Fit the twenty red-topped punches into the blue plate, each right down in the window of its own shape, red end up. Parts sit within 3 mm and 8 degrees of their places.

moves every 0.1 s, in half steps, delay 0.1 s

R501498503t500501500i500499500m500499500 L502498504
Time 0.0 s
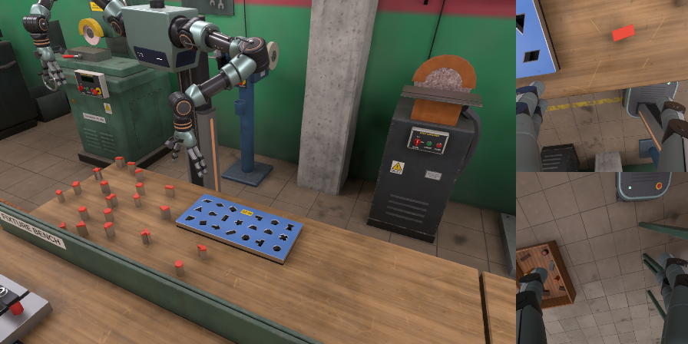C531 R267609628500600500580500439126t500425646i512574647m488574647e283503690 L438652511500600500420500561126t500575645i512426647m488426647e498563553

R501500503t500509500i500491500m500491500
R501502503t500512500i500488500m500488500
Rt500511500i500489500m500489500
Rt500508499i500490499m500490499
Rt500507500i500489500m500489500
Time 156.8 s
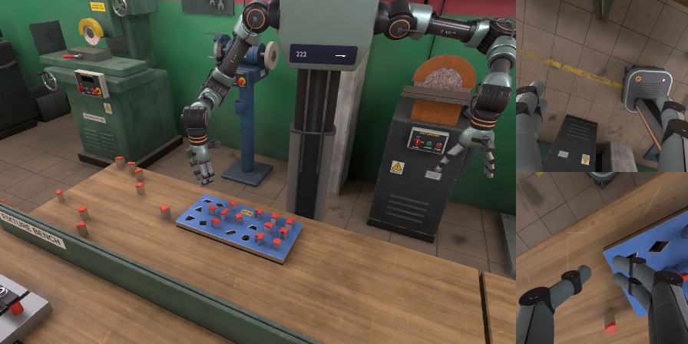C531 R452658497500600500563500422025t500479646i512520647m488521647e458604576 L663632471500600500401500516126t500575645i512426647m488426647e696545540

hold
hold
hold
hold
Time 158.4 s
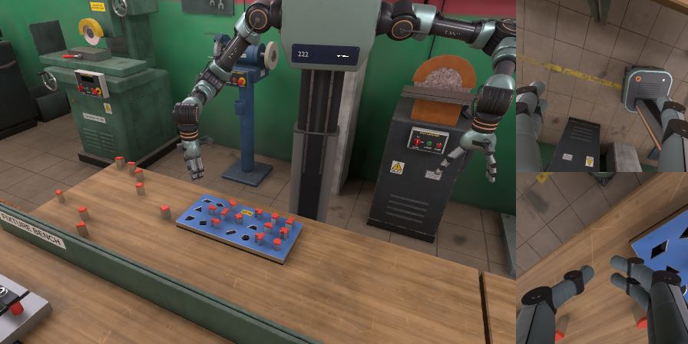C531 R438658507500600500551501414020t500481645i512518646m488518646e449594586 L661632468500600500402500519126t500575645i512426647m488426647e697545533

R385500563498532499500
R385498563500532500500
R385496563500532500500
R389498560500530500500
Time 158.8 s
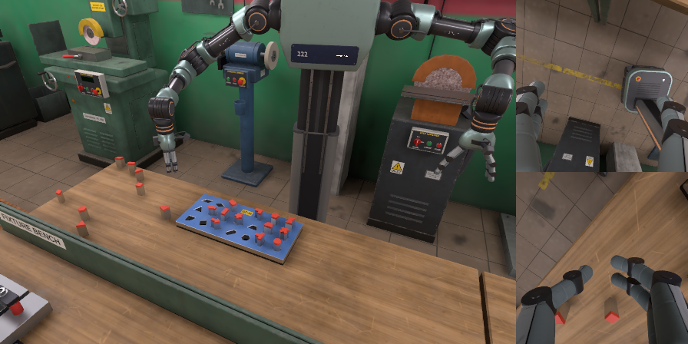C531 R415658520500600500530500405021t500480646i512518646m488518646e435574592 L661632468500600500402500519126t500575645i512426647m488426647e697545533

R385498563500530500500
R388498562500530500500
R386498561499530502500
R388498562499530502500
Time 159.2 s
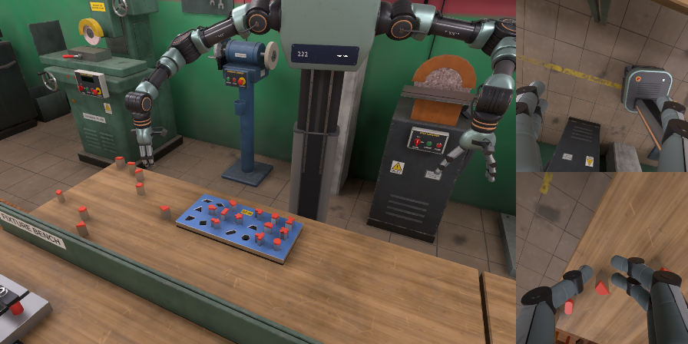C531 R394658530501600500512500401021t500480646i512518646m488518646e431566592 L661632468500600500402500519126t500575645i512426647m488426647e697545533

R398500557500528500500
R415502548500524500500
R446508530502516501500
R473512516
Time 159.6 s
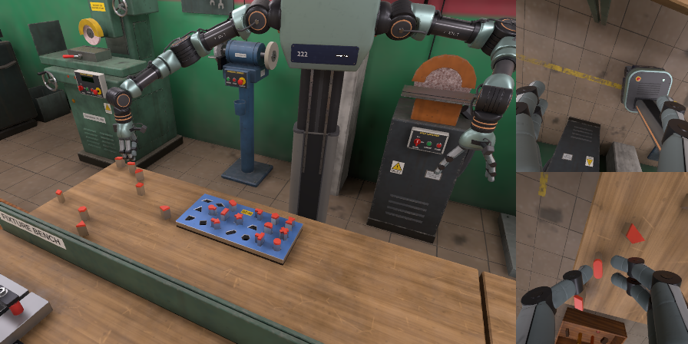C531 R373658541501600499492499400021t500480646i512518646m488518646e431570586 L661632468500600500402500519126t500575645i512426647m488426647e697545533

R491510506
hold
hold
hold
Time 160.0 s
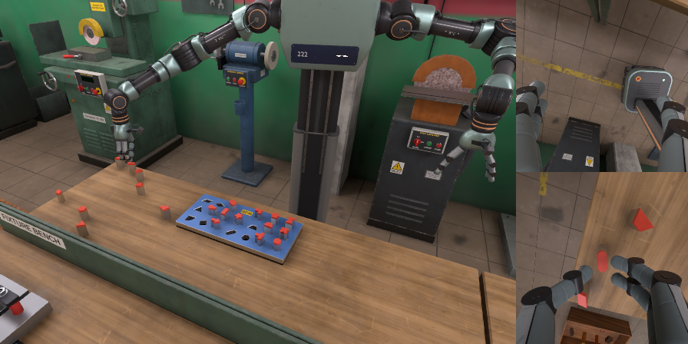C531 R372660542500600500491500400021t500480646i512518646m488518646e432571584 L661632468500600500402500519126t500575645i512426647m488426647e697545533

R502506504
R503516502
R502532501499500502500
R500540500t500505500i500496500m500496500
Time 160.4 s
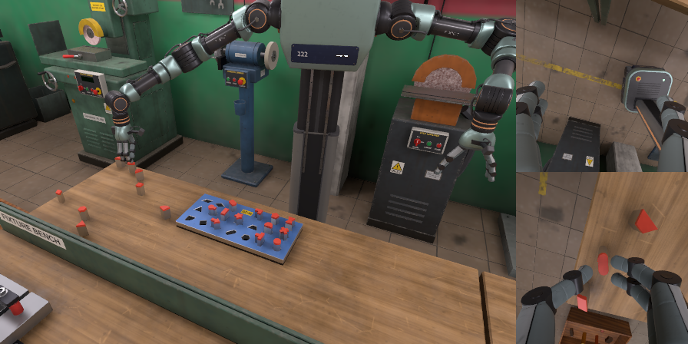C531 R372663542500600500492500400021t500480646i512518646m488518646e433574583 L661632468500600500402500519126t500575645i512426647m488426647e697545533

R502538501
R502524501t500506500i500495500m500495500
R501512503t500506500i500495500m500495500
Rt500506500i500495500m500495500
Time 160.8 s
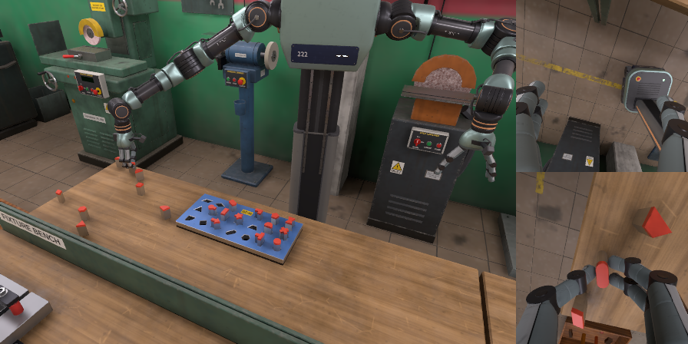C531 R372669542499600500492500400011t500486646i512514647m488514647e435578578 L661632468500600500402500519126t500575645i512426647m488426647e697545533

Rt500502499i500499500m500499500
Rt500505497i500497498m500497498
Rt500509495i500494497m500493497
Rt500512495i500492497m500492497
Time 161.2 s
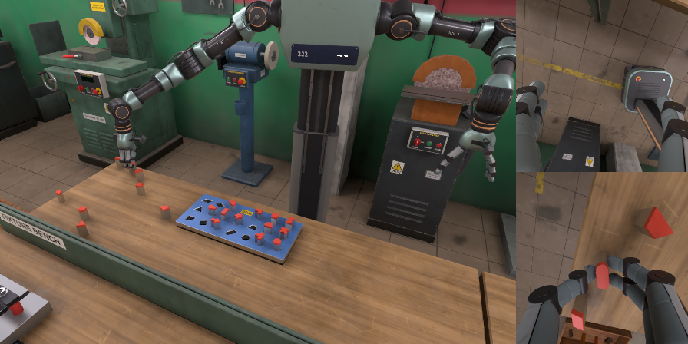C531 R372670542499600500492500400010t500486646i512514647m488514647e435578578 L661632468500600500402500519126t500575645i512426647m488426647e697545533

Rm500492497
Ri500492497
Rt500510496
hold
R501494503
R501482503
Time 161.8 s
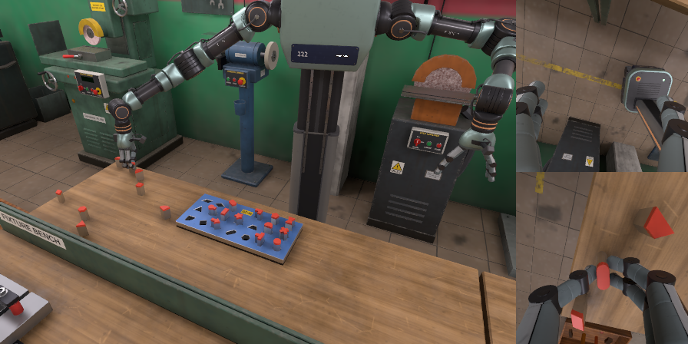C531 R372670542499600500492500400009t500487645i512513646m488513646e435578578 L661632468500600500402500519126t500575645i512426647m488426647e697545533

R503464499
R515436488500498500500
R534416472500496500500
R562426449500494500500
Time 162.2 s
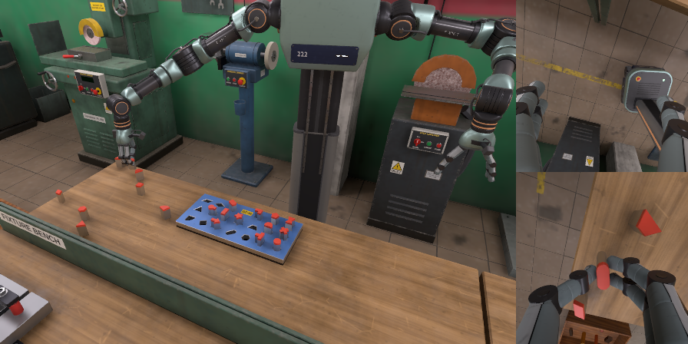C531 R374661540499600500492500400009t500487645i512513646m488513646e431570587 L661632468500600500402500519126t500575645i512426647m488426647e697545533

R588448428498490499500
R600476416498490499500
R600490412498490499500
R600496412498490499500
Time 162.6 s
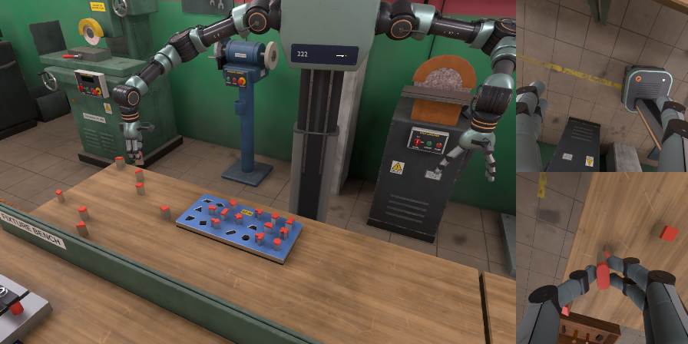C531 R391652525499600500499500400009t500487645i512513646m488513646e431568589 L661632468500600500402500519126t500575645i512426647m488426647e697545533

R597498417498488499500
R601498415498488499500
R598498415498490499500
R598496415498490499500
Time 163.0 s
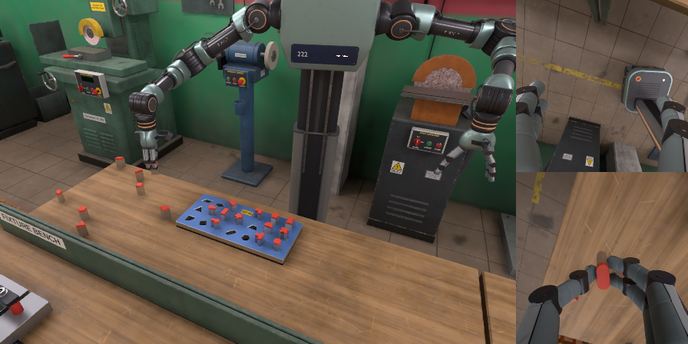C531 R409652509499600499506499400009t500487645i512513646m488513646e437580583 L661632468500600500402500519126t500575645i512426647m488426647e697545533

R601496415498488499500
R600498416498488499500
R601498415500488500500
R599498413499490502500
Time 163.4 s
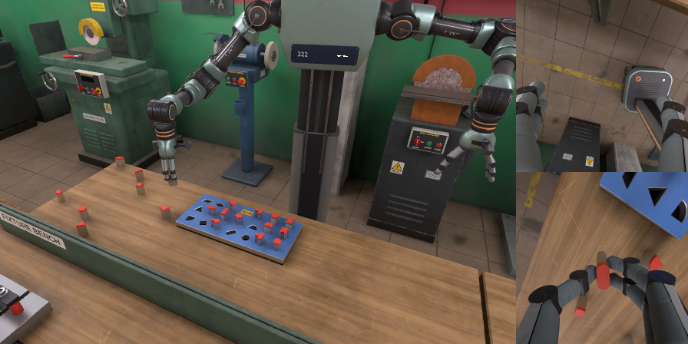C531 R429652491500600498514498401009t500487645i512513646m488513646e451596569 L661632468500600500402500519126t500575645i512426647m488426647e697545533

R599498413497490501500
R597498417498490499500
R600498416500488500500
R597498417499488502500
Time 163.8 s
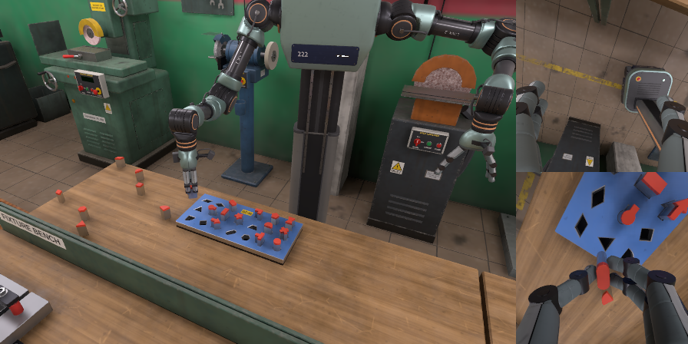C531 R452652471500600498522498402009t500487645i512513646m488513646e474604547 L661632468500600500402500519126t500575645i512426647m488426647e697545533

R598498415497488501500
R597498417498490499500
R591502423498490499500
R572516439498492499500
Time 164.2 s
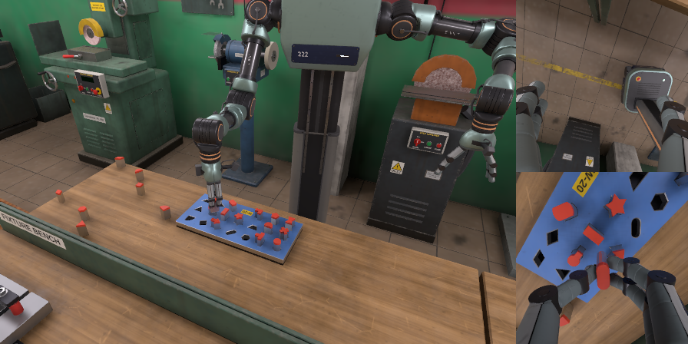C531 R473652453500600497530497405009t500487645i512513646m488513646e491601531 L661632468500600500402500519126t500575645i512426647m488426647e697545533

R546534460498494499500
R521536482
R504526498
R498514503
